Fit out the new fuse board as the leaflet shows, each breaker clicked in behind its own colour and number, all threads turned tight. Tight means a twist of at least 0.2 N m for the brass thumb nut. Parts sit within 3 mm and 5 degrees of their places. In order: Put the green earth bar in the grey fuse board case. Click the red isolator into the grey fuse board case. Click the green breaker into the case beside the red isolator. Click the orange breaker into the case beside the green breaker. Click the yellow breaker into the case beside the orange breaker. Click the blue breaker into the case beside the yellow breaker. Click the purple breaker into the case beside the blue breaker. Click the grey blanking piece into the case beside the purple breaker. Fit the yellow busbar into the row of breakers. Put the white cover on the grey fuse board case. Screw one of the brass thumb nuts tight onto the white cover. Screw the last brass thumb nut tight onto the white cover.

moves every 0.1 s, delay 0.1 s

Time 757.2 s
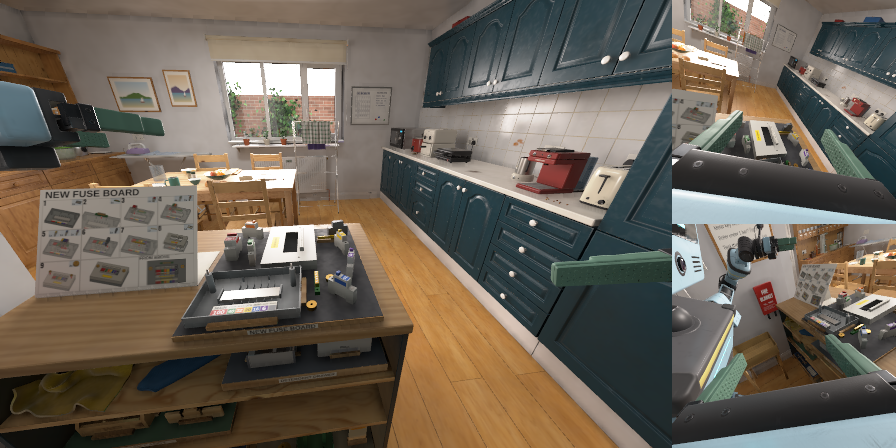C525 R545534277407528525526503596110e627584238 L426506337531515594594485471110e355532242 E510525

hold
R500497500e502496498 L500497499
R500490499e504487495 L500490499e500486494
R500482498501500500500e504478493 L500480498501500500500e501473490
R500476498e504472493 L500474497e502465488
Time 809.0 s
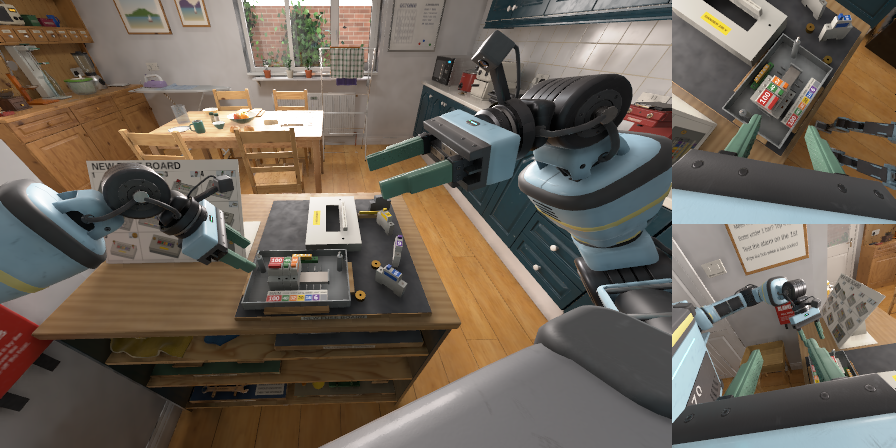C540 R512537315406533497498503600062e613575302 L451589328543587523545501411062e382553258 E480540

R512532553498543492500e531464479 L456478472502476501500
R514530549497541493500e512475494 L460481475502479500500
R516530548496541493500 L460482476502479500500
R517531551495543493500 L457479475503478499500
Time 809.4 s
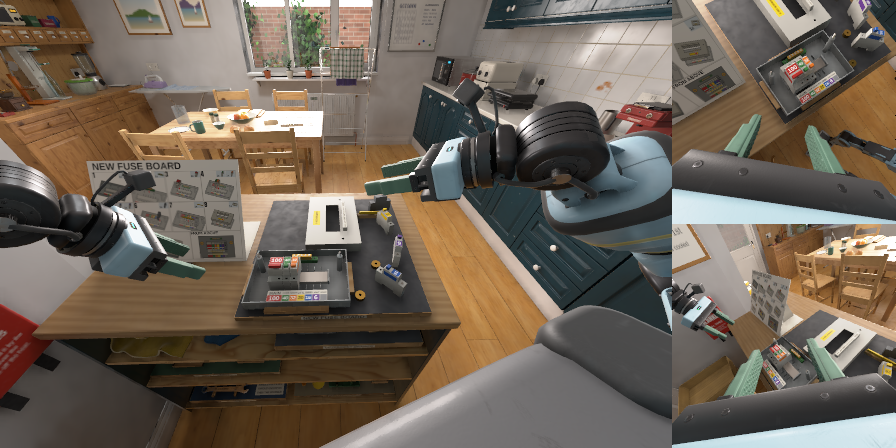C540 R518551338426545551558502582062e624563294 L432580316531586540574505433062e368546238 E480540

R519533553493546494500 L455477473505477497500
R520534553492549495500 L452477470506476496500
R521536552491551496500e446511534 L452476470507476496500
R521537550490551498500e452492530 L456478473507478495500
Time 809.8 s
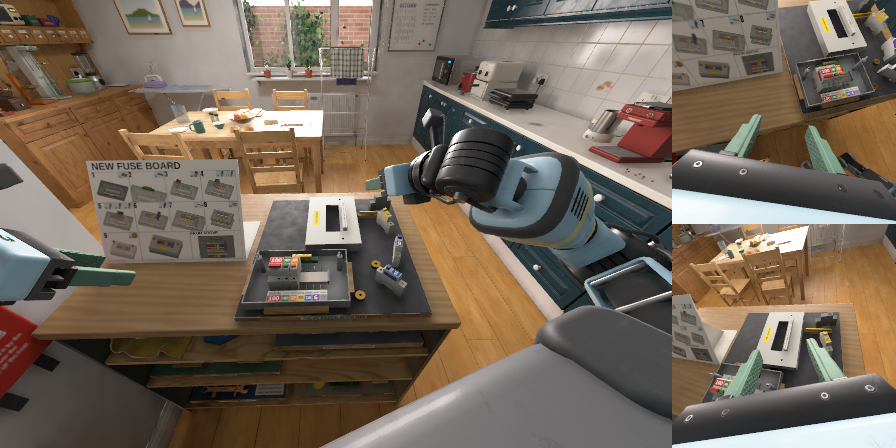C540 R526565360478556580597502525062e609570307 L412570304517581556593505464062e360544215 E480540

R520535546490549500500e457478527 L464482478506483495500
R518531539491544501500e461476522 L476488485504489496500
R515528534492539501500e463478518 L485492491503493498500
R512524530494535502500e464479515 L491494495502495499500
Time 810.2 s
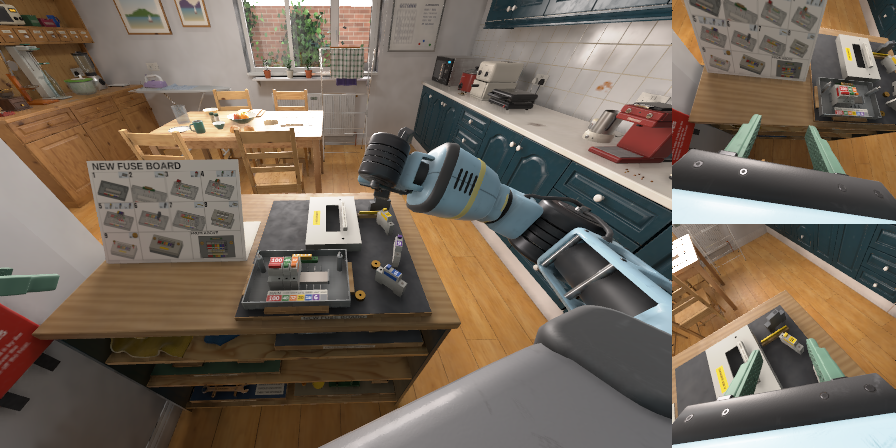C540 R535580379531567567590501457062e590565318 L398563295509575565599501487062e359544195 E480540

R510521525495530503500e467483511 L496498497
R508518523496527504500e467485508
R507518521496526504500e464486507
R506521519496524504500e462489505
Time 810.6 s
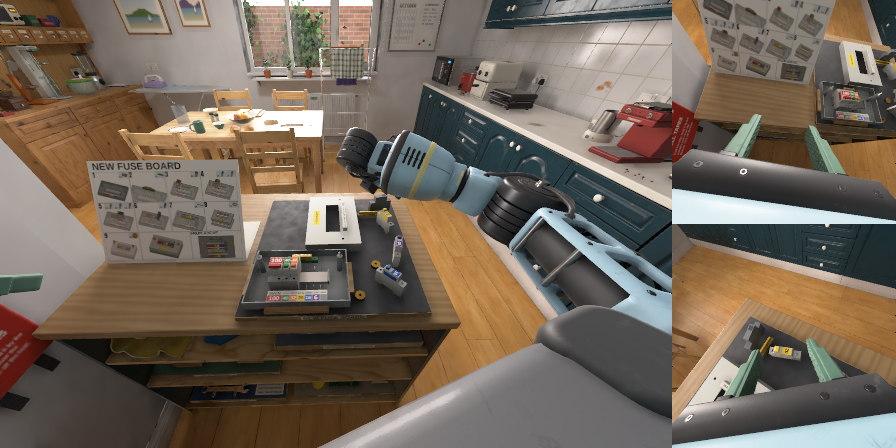C540 R540588389552572546565501424062e575557323 L396561294507574567599500490062e359544192 E480540

R505524517497521503500e462494503
R503525514499516503500e465501501
R501525507500508502500
R499519502500502501500
